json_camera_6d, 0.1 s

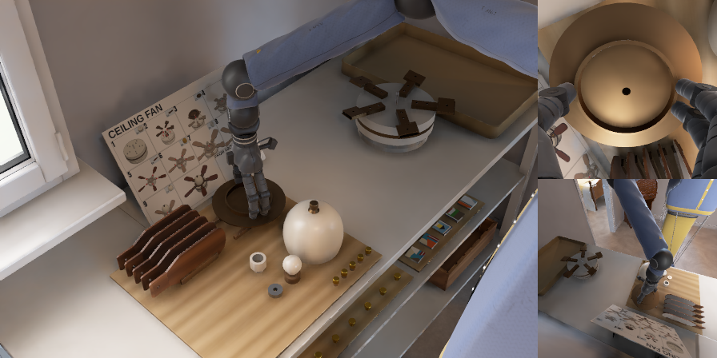R -53 41 1647, 3 76 65, 39 59 -70, 117, tips 0 -73 177, 15 67 178, -15 67 178. Base. Camera 1996, -3 -75 -66
{"arm": {"position": [-0.053, 0.041, 1.647], "rotation": [0.919, -0.277, 0.279, 0.392, 0.592, -0.704], "gripper": 0.117, "thumb": [0.000, -0.073, 0.177], "index": [0.015, 0.067, 0.178], "middle": [-0.015, 0.067, 0.178]}, "base": [0.000, 0.000, 0.000]}

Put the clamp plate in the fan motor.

{"arm": {"position": [-0.037, -0.009, 1.621], "rotation": [0.930, -0.260, 0.261, 0.367, 0.599, -0.712], "gripper": 0.103, "thumb": [0.000, -0.056, 0.178], "index": [0.015, 0.053, 0.179], "middle": [-0.015, 0.055, 0.179]}, "base": [0.000, 0.000, 0.000]}
